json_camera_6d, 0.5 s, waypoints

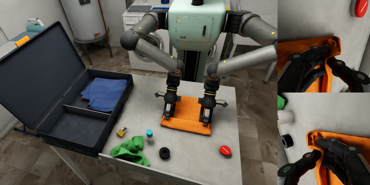R 168 142 1006, -13 98 11, 30 -7 95, 4, tips 0 -13 144, 23 -2 144, 0 9 147, -23 3 145. L 362 166 948, -13 99 12, -32 7 -94, 4, tips 0 14 145, 23 2 145, 0 -7 148, -23 -1 145. Base. Camera 853, -10 -71 -70
{"right": {"position": [0.168, 0.142, 1.006], "rotation": [-0.945, -0.158, 0.287, 0.301, -0.071, 0.951], "gripper": 0.004, "thumb": [0.000, -0.013, 0.144], "index": [0.023, -0.002, 0.144], "middle": [0.000, 0.009, 0.147], "ring": [-0.023, 0.003, 0.145]}, "left": {"position": [0.362, 0.166, 0.948], "rotation": [0.939, 0.157, -0.306, -0.320, 0.070, -0.945], "gripper": 0.004, "thumb": [0.000, 0.014, 0.145], "index": [0.023, 0.002, 0.145], "middle": [0.000, -0.007, 0.148], "ring": [-0.023, -0.001, 0.145]}, "base": [0.000, 0.000, 0.000]}

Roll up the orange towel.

{"right": {"position": [0.171, 0.133, 1.010], "rotation": [-0.945, -0.157, 0.288, 0.314, -0.181, 0.932], "gripper": 0.030, "thumb": [0.000, -0.024, 0.145], "index": [0.023, 0.022, 0.146], "middle": [0.000, 0.022, 0.146], "ring": [-0.023, 0.023, 0.146]}, "left": {"position": [0.365, 0.158, 0.951], "rotation": [0.940, 0.162, -0.301, -0.328, 0.180, -0.927], "gripper": 0.030, "thumb": [0.000, 0.024, 0.145], "index": [0.023, -0.023, 0.147], "middle": [0.000, -0.023, 0.146], "ring": [-0.023, -0.022, 0.146]}, "base": [0.000, 0.000, 0.000]}
